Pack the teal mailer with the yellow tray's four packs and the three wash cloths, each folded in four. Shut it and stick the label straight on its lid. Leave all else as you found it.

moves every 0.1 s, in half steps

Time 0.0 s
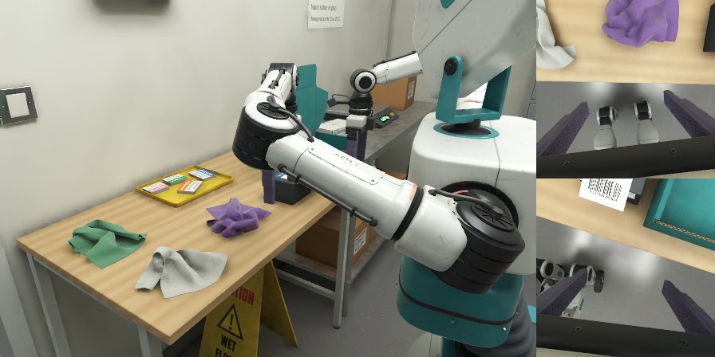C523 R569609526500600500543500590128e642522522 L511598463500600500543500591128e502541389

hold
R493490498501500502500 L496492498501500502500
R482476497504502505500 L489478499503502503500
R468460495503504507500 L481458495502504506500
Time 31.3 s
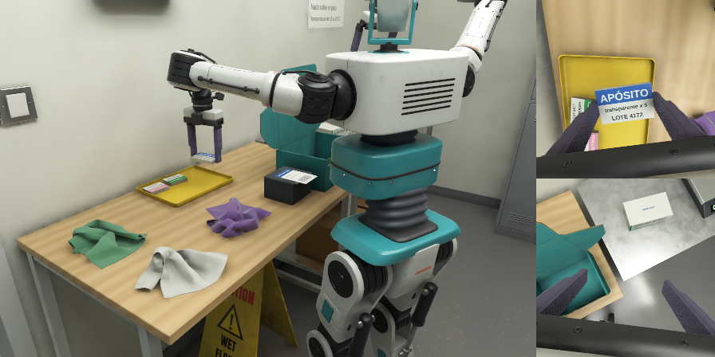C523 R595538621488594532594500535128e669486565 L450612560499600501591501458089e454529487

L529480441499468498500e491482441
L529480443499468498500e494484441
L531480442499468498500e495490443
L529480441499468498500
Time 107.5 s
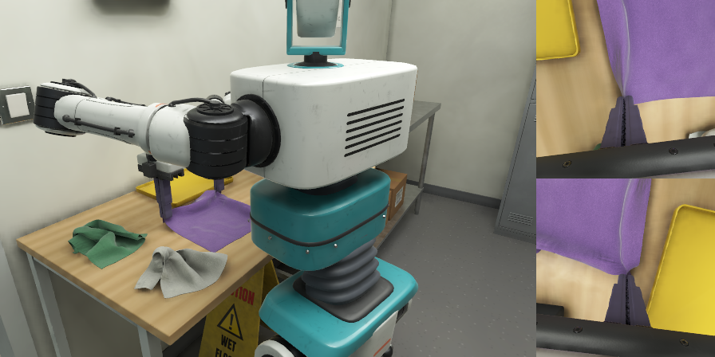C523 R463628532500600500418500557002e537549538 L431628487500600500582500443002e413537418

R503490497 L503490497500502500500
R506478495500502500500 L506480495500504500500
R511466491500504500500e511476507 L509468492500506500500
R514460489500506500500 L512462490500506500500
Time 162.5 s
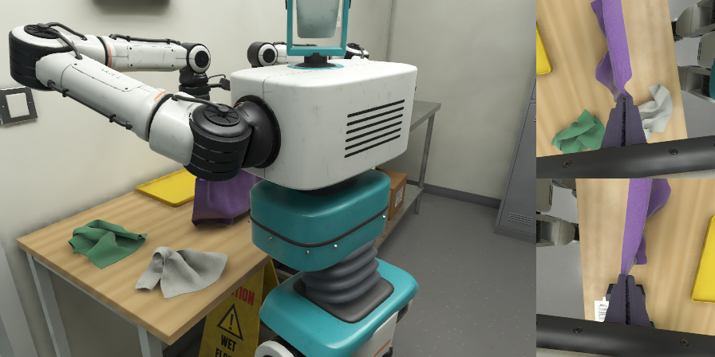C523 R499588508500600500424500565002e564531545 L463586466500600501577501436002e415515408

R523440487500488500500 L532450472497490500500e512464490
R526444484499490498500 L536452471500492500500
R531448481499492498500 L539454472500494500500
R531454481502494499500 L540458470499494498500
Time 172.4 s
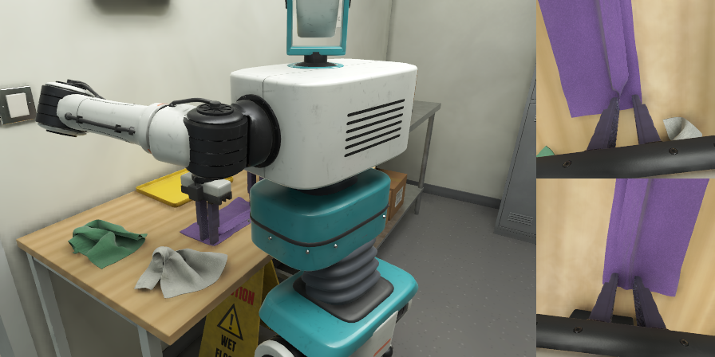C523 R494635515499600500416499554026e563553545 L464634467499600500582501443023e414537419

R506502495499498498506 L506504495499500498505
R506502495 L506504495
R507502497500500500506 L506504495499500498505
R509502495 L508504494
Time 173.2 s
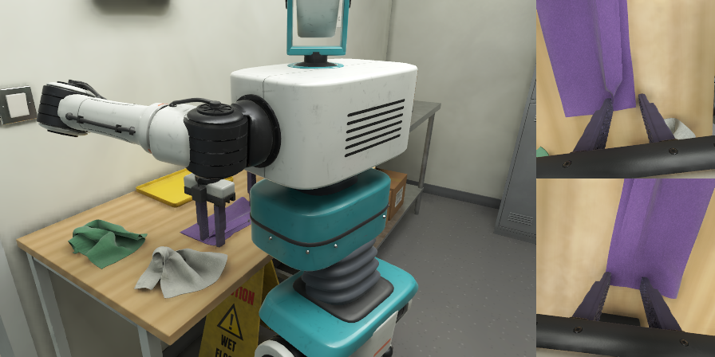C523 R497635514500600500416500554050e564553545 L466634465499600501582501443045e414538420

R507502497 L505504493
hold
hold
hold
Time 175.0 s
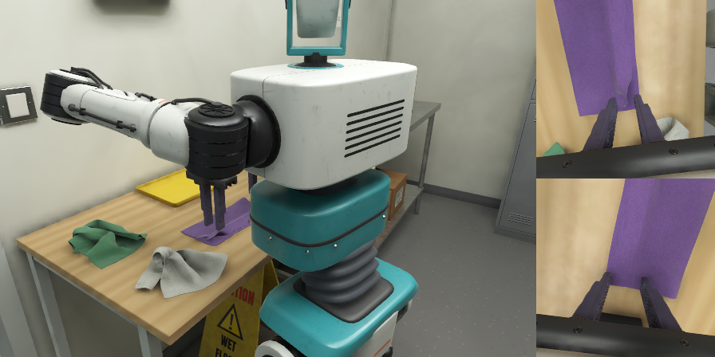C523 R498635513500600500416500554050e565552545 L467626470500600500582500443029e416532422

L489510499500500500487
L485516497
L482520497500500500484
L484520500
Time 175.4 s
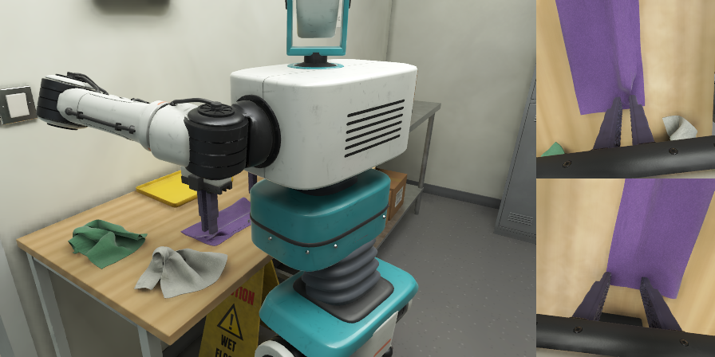C523 R498635513500600500416500554050e565552545 L464629470500600500582500443013e415534420

L492520499
R502502499500500500500 L496520498
L498520501
L498516501
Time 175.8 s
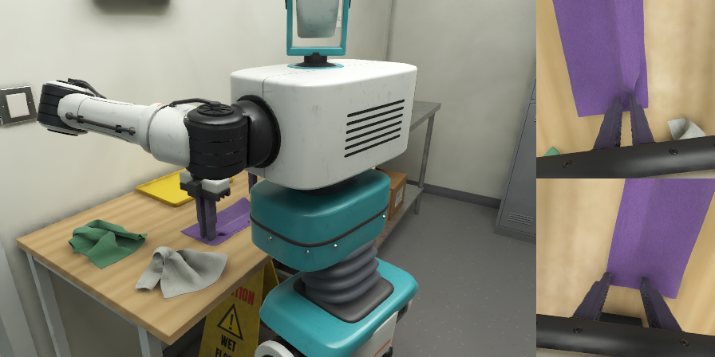C523 R498635513500600500416500554050e565552545 L463634470500600500582500443013e414537420

L500510500
hold
R499502498 L500504500
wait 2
L502504499500500500505
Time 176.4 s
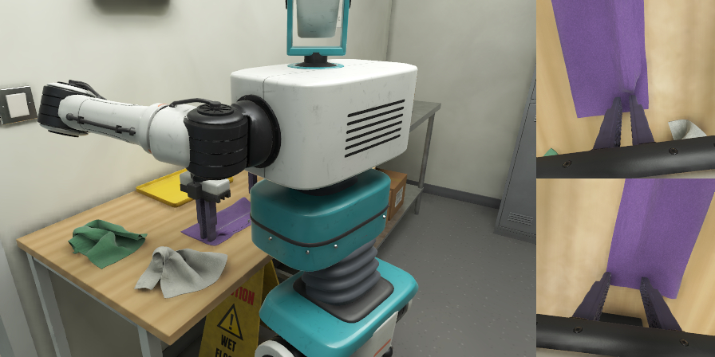C523 R498635513500600500416500554050e564552545 L463634470500600500582500443013e414538420

L503504497500500500510
L505504496
L506504495499500498505
L506504495
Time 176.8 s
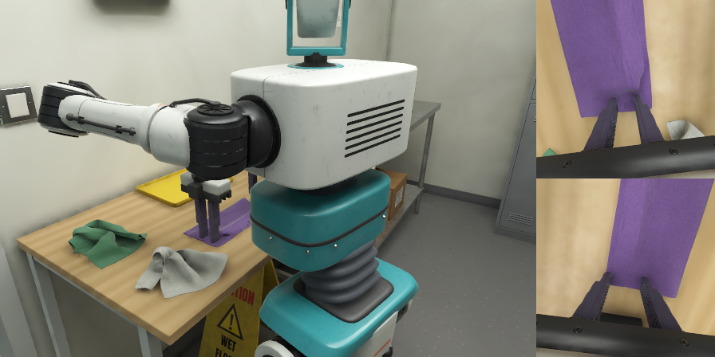C523 R498635513500600500416500554050e564552545 L464634469500600501582500443028e414538420

L506504495498500501505
L506502495
L506502495500500500504
L506504495
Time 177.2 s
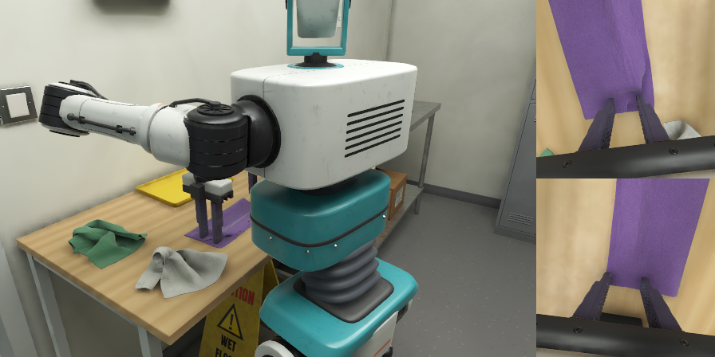C523 R498635513500600500416500554050e564552545 L465634468500600501583501444037e415538421

L506504495500502500505
L506504495
hold
L503504495
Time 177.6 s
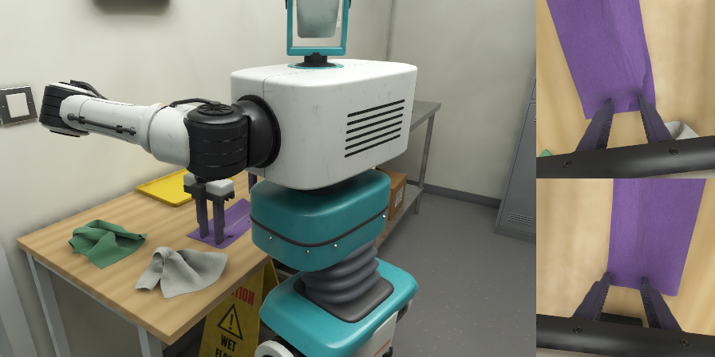C523 R498635513500600500416500554050e564552545 L466634468500600501582501443042e415538421

hold
hold
hold
R499492498 L502496499
R499482498 L502486499
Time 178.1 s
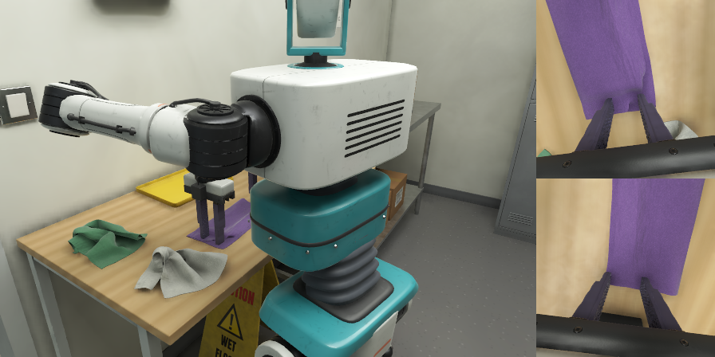C523 R498634513500600500416500554050e564552545 L466634468500600500582500443042e415538421

R499468498 L500474500
R499460498500502500500 L500466500e502474496
R493466495500510500500 L497468497
R489476493500520500500 L495474497499498498503
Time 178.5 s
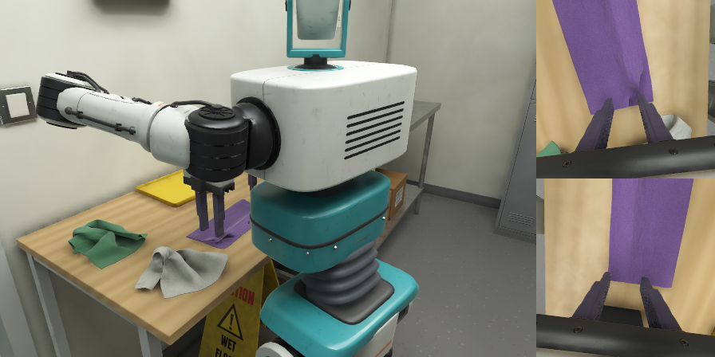C523 R497627513500600500418500557050e564550545 L466628467500600500582501443042e414533419

R487484493500528500500 L490480498
R487490493500532500500 L489484496500500500505
R485490491500532500500 L491484495
R485488491500532500500 L491482495
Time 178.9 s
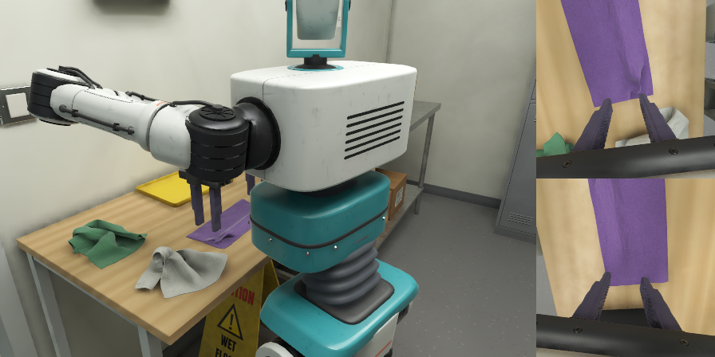C523 R494624511500600500433500574050e561549545 L464624466500600500582500443047e413531416

R485488491500534500500e482492497 L491484495500498500500
R485490491500534500500e482492497 L491484495498498501503
R485492491500532500500e482496497 L489484496
R485490491500532500503e482498497 L490484498
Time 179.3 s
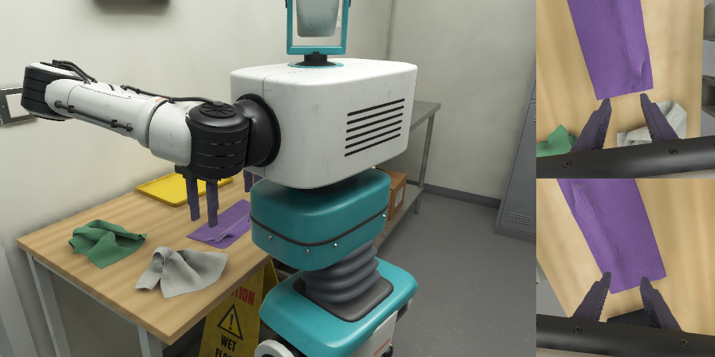C523 R491621509500600500454500589050e557548544 L461620465500600500583500444050e413529414

R484488493500532500500e482494497 L490482498
R485488491500532500500 L491482495500498500503
R487490490500532500500 L491484495
R485490491500534500500 L491484495
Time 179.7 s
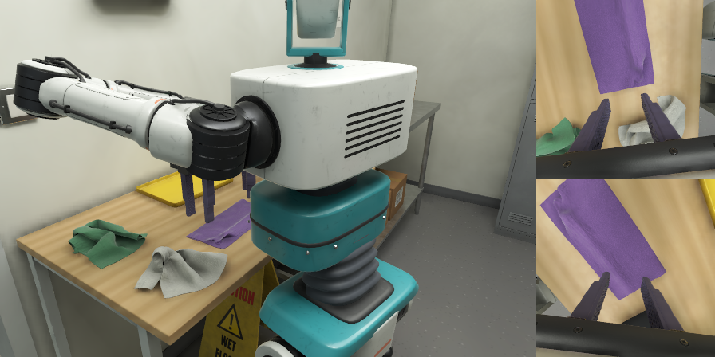C523 R488619507500600500478500597053e553547544 L459616465500600500583500445053e412527411

R485488494500534500500 L491484495
R487488493500532500500 L489484496500500500503
R485490491500532500500 L489482496
R485490491498532501500 L492482496500498500500
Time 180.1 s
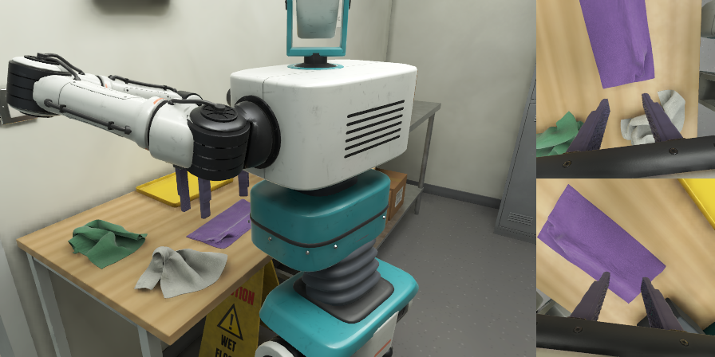C523 R485617506500600500500500600053e549546543 L457613464500600500583500445056e411525407

R485488491498532501500 L492484496
R485490491500532500500 L491484495500500500503
R485490491500532500500 L491484495
R487490493500532500503 L489484496500498500500
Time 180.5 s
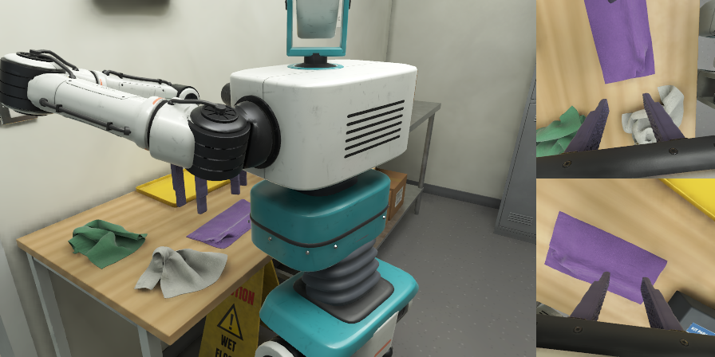C523 R481614503500600500528500596053e546546542 L455608463500600500584500445059e411524404

R489490493500526500500 L490486498
R491494495500518500500 L495490497
L499496498
R500500500500502500500
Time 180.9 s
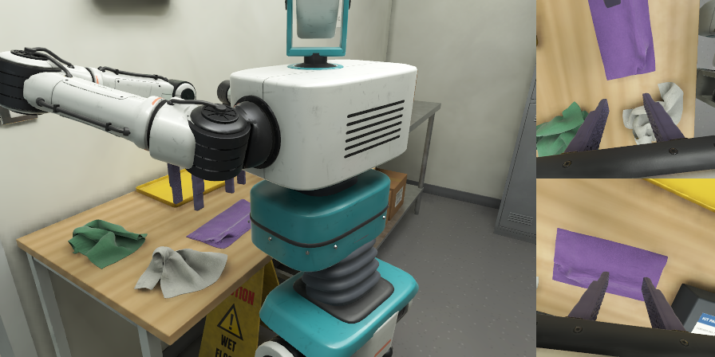C523 R479613502500600500542500591056e544546541 L454606462500600500584500446059e411523402

hold
R500500500 L500500500
hold
hold
R499508493500502500500 L495502491496500495508
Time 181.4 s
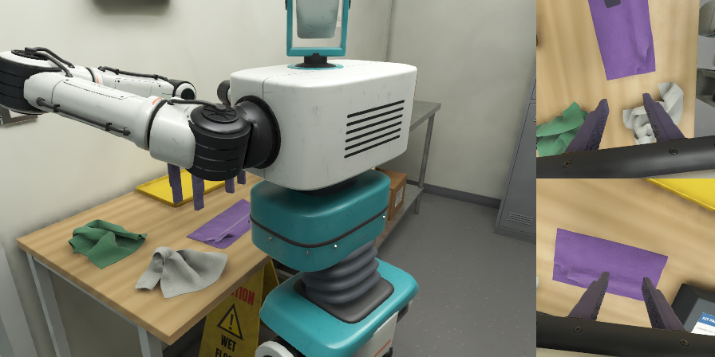C523 R479613502500600500542500591056e544546541 L454606462500600500584500446059e411523403

R496516485500504500496 L491506479494502489522
R494526477500506500500 L484508467492502486500
R492532471500510500494e480510491 L479510458489502483521e489516455
R493536469500510500500 L477510455487504480500e491516453
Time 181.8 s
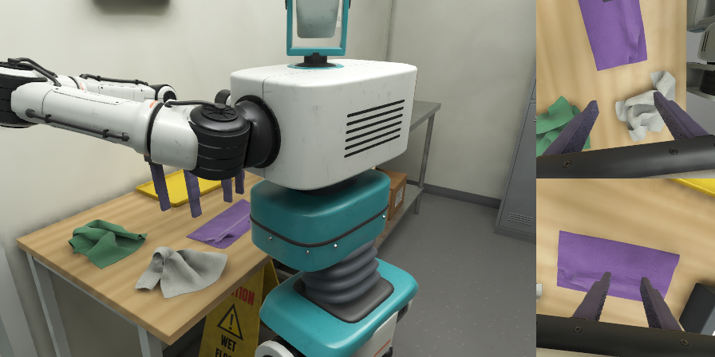C523 R478619497500600500547500588050e541548539 L450608454512599492582486445094e408526395

R492536471500508500500 L477512455489504480509
R495532478500506500500 L482512465497502484500
R496524485500504500500 L488510479508500488505
R499520493 L494508489519498492500
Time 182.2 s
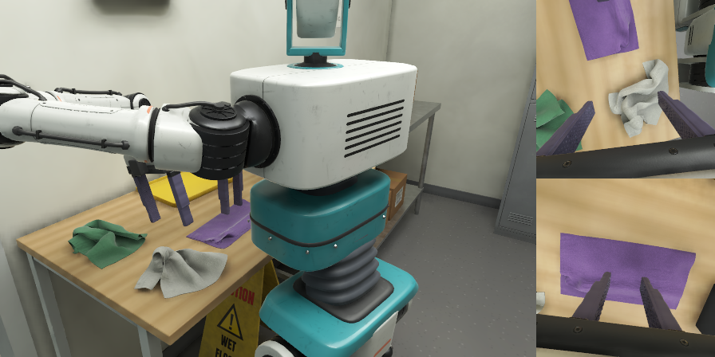C523 R477625493501600500551500586050e537552537 L446610448523597494579477444108e407531384

R500518497 L497508497527496496506
R500516500 L498508501530496496500
R500516500 L498506501532496495505
R500516500 L498506501532496495500
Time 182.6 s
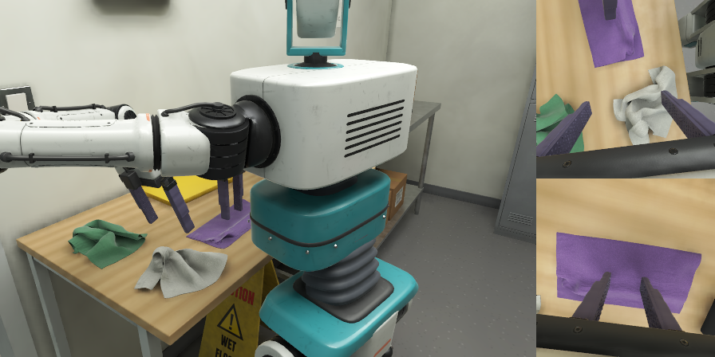C523 R477629492501600500551500586050e537554537 L446612448527595517581488442119e409536366

R500516500 L498506501530496496506
R500516500 L498506501529496495500
R500516500 L497506500529496495500
R500512500 L499506498525498496500
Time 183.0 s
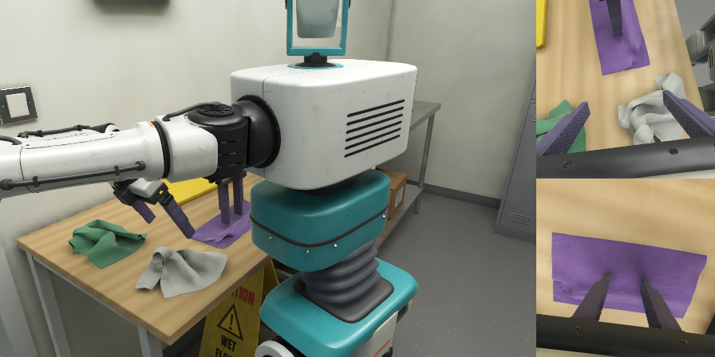C523 R477633492501600500551500586050e537556536 L445613448529588539582498443125e415541350

R500508500 L499504498517498496500
hold
hold
L500500503500500500500
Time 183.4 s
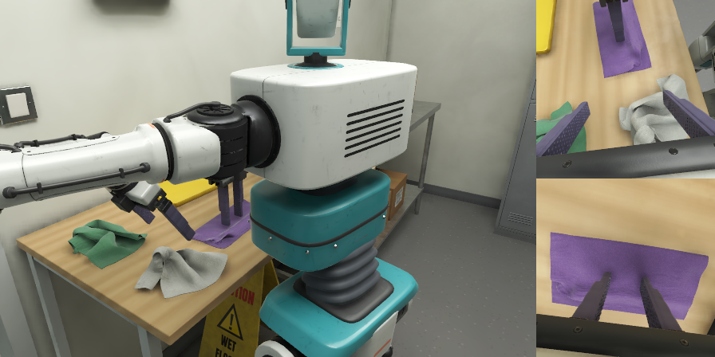C523 R477633492501600500551500586050e537556536 L445614448530585543582500443125e418543345

hold
R500502500 L500500500
R500508500
R501514502
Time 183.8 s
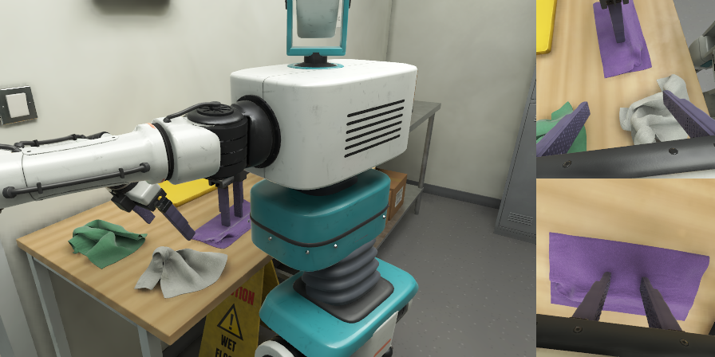C523 R477634492501600500551500586050e537557536 L445614448530585543582500443125e418543345

R500510500
R500504500
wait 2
R500504500500502500493
hold
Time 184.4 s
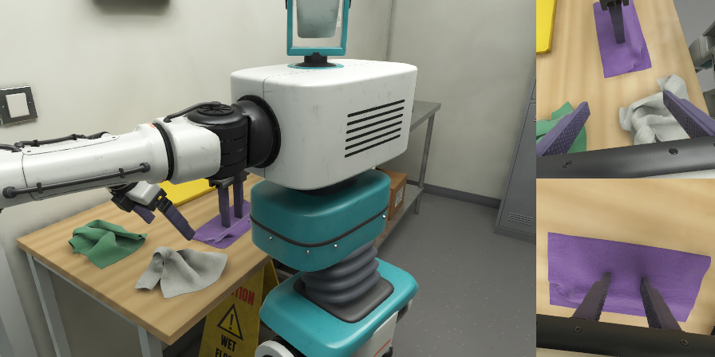C523 R477635492500600500551500586050e537557536 L445614448530585543582500443125e418543345

R500504500500500500493
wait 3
R501504502500500500493
hold
hold
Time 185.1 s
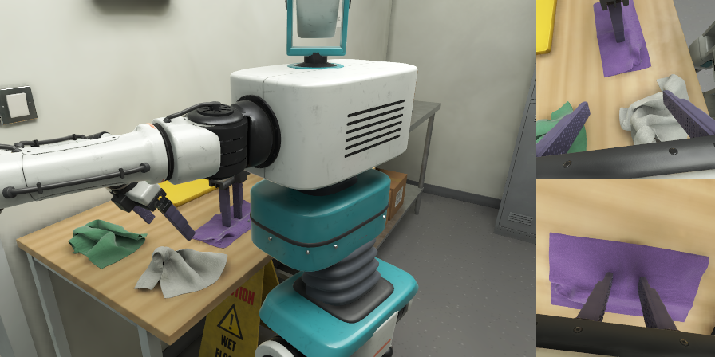C523 R477635493500600500551500586043e537557536 L445614448530585543582500443125e418543345

R500504500500500500504
hold
hold
R500504500500500500494
hold
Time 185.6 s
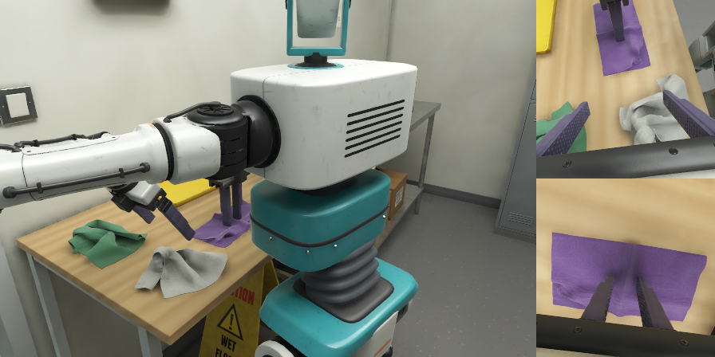C523 R477635493500600500551500586034e537557536 L445614448530585543582500443125e418543345

hold
hold
R500504500500500500493
hold
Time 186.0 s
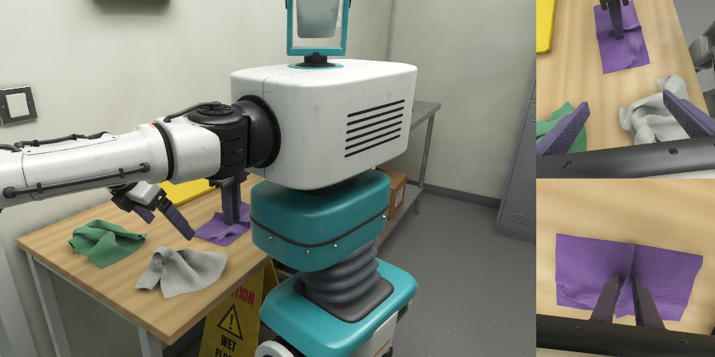C523 R477635493500600500551500586024e537557536 L445614448530585543582500443125e418543345

hold
hold
R502504499499500498494
hold
R500504500500500500500
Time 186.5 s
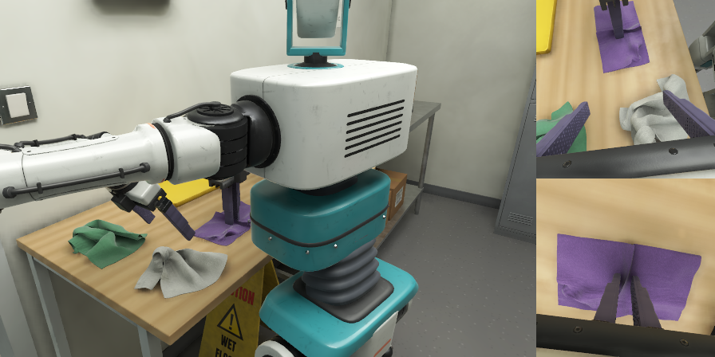C523 R477635493500600500551500586018e537557536 L445614448530585543582500443125e418543345

hold
R502504499500500500493
hold
hold
hold
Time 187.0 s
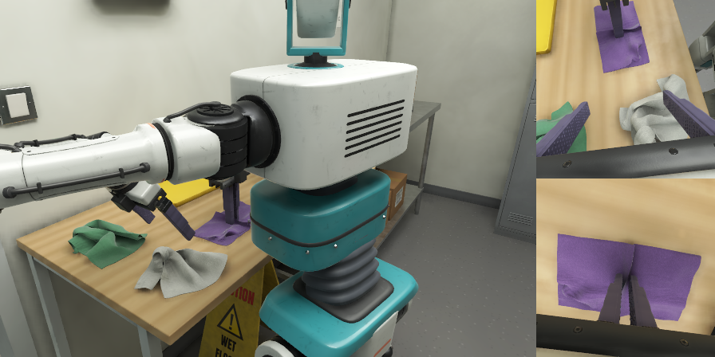C523 R477635493500600500551500586012e537557536 L445614448530585543582500443125e418543345

R500504500500500500496
hold
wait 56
R501496502
R501488502
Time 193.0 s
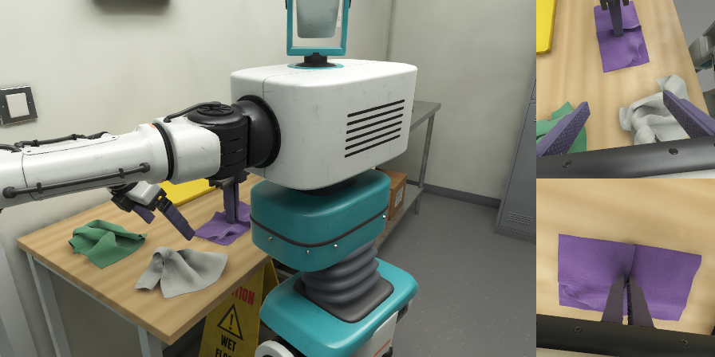C523 R477635493500600500551500586007e537557536 L445614448530585543582500443125e418543345

R500478500
R500470497
R500466500
R498464501e497474503
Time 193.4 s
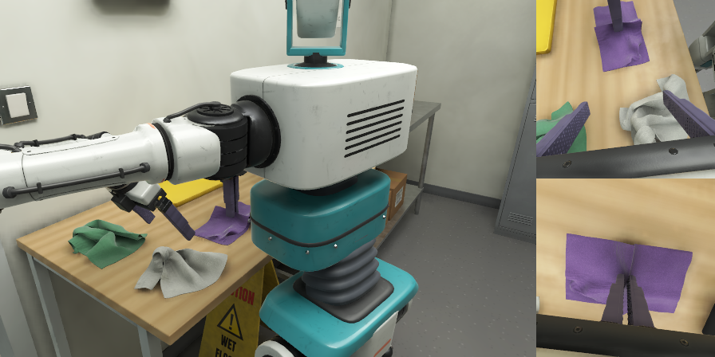C523 R477628493500600500551500586007e537554537 L445614448530585543582500443125e418543345

R500466500
R502468499
R500474500
R500480500
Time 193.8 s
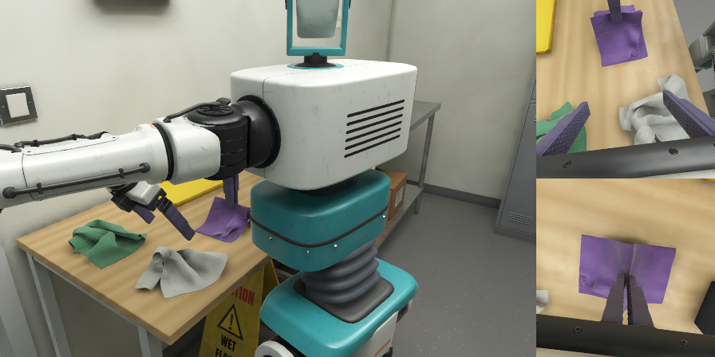C523 R477622493500600500551500586007e537550537 L445614448530585543582500443125e418543345

R500490500499500498500
hold
hold
hold
hold
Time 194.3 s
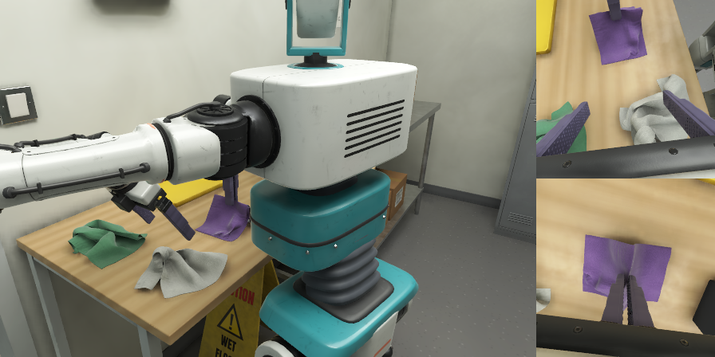C523 R477620493500600500551500586007e537549537 L445614448530585543582500443125e418543345

R500492500
R500480500
R500468500
R500462500
